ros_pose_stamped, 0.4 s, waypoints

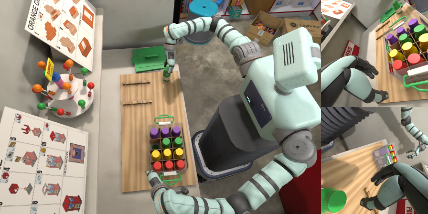R 401 -379 166, 33 -2 -94, 3 100 -1, 40, tips 13 13 105, 17 65 105, 4 66 106. L 608 183 210, 0 0 -100, -31 95 0, 40, tips 12 -13 105, 18 -65 106, 3 -66 105. Base. Camera 624 282 1109, -13 -42 -90, -97 26 1
right_pose: {position: {x: 0.4014, y: -0.3788, z: 0.1657}, orientation: {x: 0.016, y: 0.986, z: -0.007, w: 0.166}}
right_gripper: {position: 0.0402}
right_thumb: {thumb_x: 0.0130, thumb_y: 0.0128, thumb_z: 0.1047}
right_index: {index_x: 0.0173, index_y: 0.0654, index_z: 0.1053}
right_middle: {middle_x: 0.0038, middle_y: 0.0658, middle_z: 0.1057}
left_pose: {position: {x: 0.6079, y: 0.1834, z: 0.2104}, orientation: {x: -0.159, y: 0.987, z: 0.000, w: 0.001}}
left_gripper: {position: 0.0399}
left_thumb: {thumb_x: 0.0124, thumb_y: -0.0130, thumb_z: 0.1047}
left_index: {index_x: 0.0178, index_y: -0.0651, index_z: 0.1056}
left_middle: {middle_x: 0.0035, middle_y: -0.0658, middle_z: 0.1054}
base: {forward: 0.0000, left: 0.0000, turn_left: 0.000}

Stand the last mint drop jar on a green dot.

right_pose: {position: {x: 0.3835, y: -0.4202, z: 0.1373}, orientation: {x: -0.030, y: 0.989, z: 0.007, w: 0.148}}
right_gripper: {position: 0.0404}
right_thumb: {thumb_x: 0.0132, thumb_y: 0.0133, thumb_z: 0.1047}
right_index: {index_x: 0.0174, index_y: 0.0647, index_z: 0.1053}
right_middle: {middle_x: 0.0038, middle_y: 0.0659, middle_z: 0.1056}
left_pose: {position: {x: 0.6079, y: 0.1832, z: 0.2103}, orientation: {x: -0.159, y: 0.987, z: 0.000, w: 0.001}}
left_gripper: {position: 0.0401}
left_thumb: {thumb_x: 0.0126, thumb_y: -0.0123, thumb_z: 0.1047}
left_index: {index_x: 0.0179, index_y: -0.0648, index_z: 0.1056}
left_middle: {middle_x: 0.0036, middle_y: -0.0661, middle_z: 0.1053}
